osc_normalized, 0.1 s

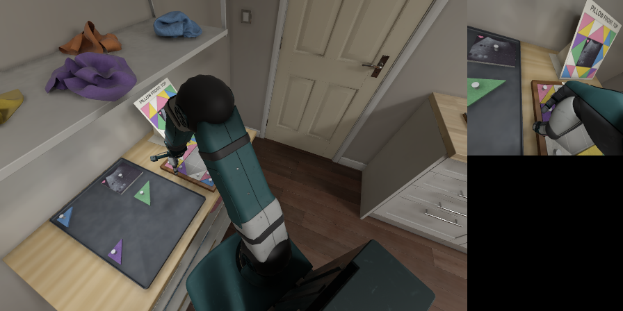R 560 67 93, -21 18 -96, 95 -18 -24, 11, tips 15 28 124, 15 66 125, 6 44 74. Base. Camera 4 129 769, 54 -37 -76, -56 -83 0

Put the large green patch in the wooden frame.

[0.022, 0.180, 0.002, 0.020, 0.003, 0.050, 0.76, 0.000, 0.000, 0.000, 0.000, 0.000, 0.000, 0.000, 0.000, 0.000, 0.000, 0.000, 0.000]
